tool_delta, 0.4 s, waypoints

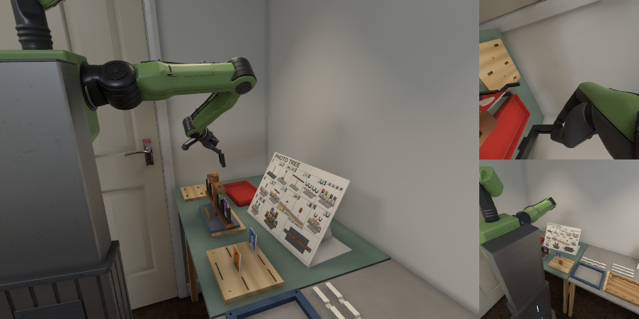R -104 285 1125, 62 73 28, -29 -12 95, 0, tips 15 36 124, 16 54 126, 6 44 65, -10 38 58. Base. Camera 558, -1 28 96, 100 3 0

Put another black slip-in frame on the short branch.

R549478479502510491500t502515495i503485494m500500500r500500500 B500500500
